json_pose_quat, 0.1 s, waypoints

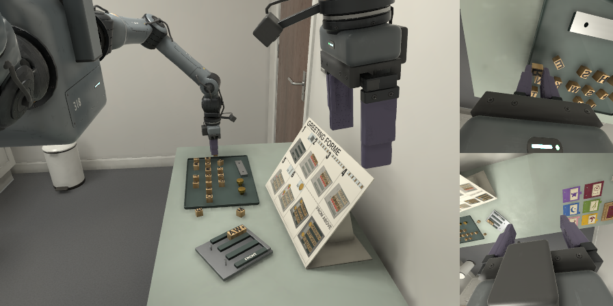R 512 -358 532, 15 -1 -99, -1 -100 1, 94. L 342 590 53, 0 0 -100, 13 -99 0, 21. Base. Camera 348 -714 697, 4 89 -45, 100 -6 -2
{"right": {"position": [0.512, -0.358, 0.532], "rotation": [0.006, 0.997, -0.004, 0.074], "gripper": 0.094}, "left": {"position": [0.342, 0.590, 0.053], "rotation": [0.002, -0.998, -0.064, -0.001], "gripper": 0.021}, "base": [0.000, 0.000, 0.000]}

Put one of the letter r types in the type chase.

{"right": {"rotation": [0.002, 0.997, -0.005, 0.073]}, "left": {"position": [0.345, 0.540, 0.079], "rotation": [-0.001, -0.998, -0.070, 0.001], "gripper": 0.012}}
